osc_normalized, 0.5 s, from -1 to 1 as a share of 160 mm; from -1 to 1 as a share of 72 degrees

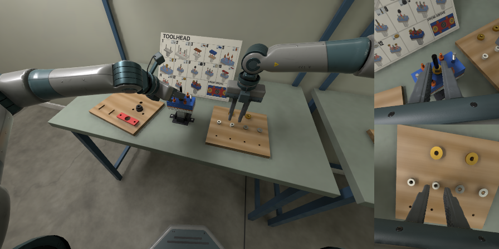R 588 -190 924, 0 0 -100, -23 -97 0, 30. L 639 51 1004, 59 -46 -66, -62 -78 0, 20. Base. Head 2 49. Camera 134 2 1399, 65 2 -76, 3 -100 0

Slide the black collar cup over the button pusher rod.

[0.000, 0.000, 0.000, 0.000, 0.000, 0.000, 0.53, 0.028, 0.106, 0.308, -0.016, 0.043, 0.085, 0.69, 0.000, 0.000, 0.000, 0.000, 0.000]
